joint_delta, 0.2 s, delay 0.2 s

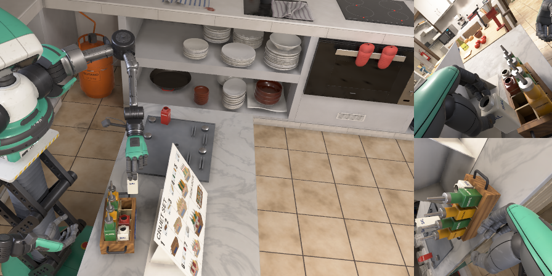R joints -50 67 22 125 121 -37 51, 323 -194 140, -2 100 -7, 68 -4 -74, 30, tips 15 24 125, 21 69 125, 4 69 125, -12 70 122, -28 72 109. L joints 107 57 -120 120 87 -15 0, 437 42 191, 17 -28 -94, -44 84 -33, 29, tips 14 -23 124, 24 -66 126, 7 -67 126, -10 -42 56, -22 -42 51. Torso joints 353. Base. Camera 917 -818 1232, -19 73 -66, 94 32 9

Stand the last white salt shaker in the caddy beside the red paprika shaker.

R499500499501498502501501t500500500m500500500r500500500l500499500 L390379584439230480762486t504478495i498512497m499511495r500500500l500500500 B500500500
